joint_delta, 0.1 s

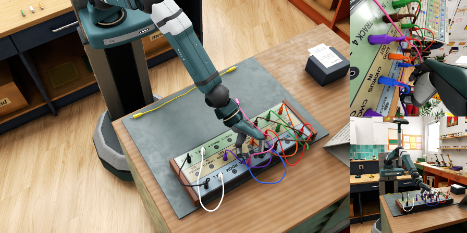R joints -19 59 76 -10 -58, 786 231 96, 62 -33 -72, 47 88 1, 5, tips 17 34 103, 18 64 105, 6 43 71. Torso joints 706. Base. Camera 1245 -135 1147, -56 16 -81, 38 92 -7

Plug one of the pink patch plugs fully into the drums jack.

R496483518499499495t501505500i500496499m500500497 B500500500
